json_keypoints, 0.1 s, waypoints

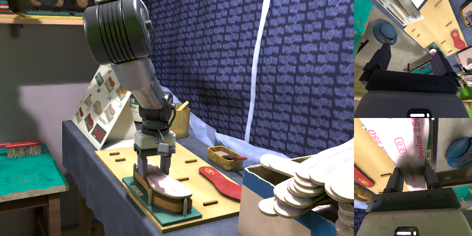R 125 -333 77, 0 0 -100, -80 60 0, 49. L 374 -66 388, 0 0 -100, 0 -100 0, 94. Camera -696 -827 493, 85 45 -27, 48 -88 5
{"right": {"points": [125.4, -333.5, 196.8, 152.6, -354.1, 76.7, 97.4, -312.3, 77.0]}, "left": {"points": [373.8, -66.4, 508.0, 373.8, -123.4, 388.0, 373.8, -9.4, 388.0]}}

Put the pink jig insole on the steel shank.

{"right": {"points": [124.9, -333.6, 183.5, 159.0, -359.4, 63.4, 90.3, -307.2, 63.7]}, "left": {"points": [373.7, -66.9, 508.0, 374.4, -123.9, 388.0, 372.9, -9.9, 388.0]}}
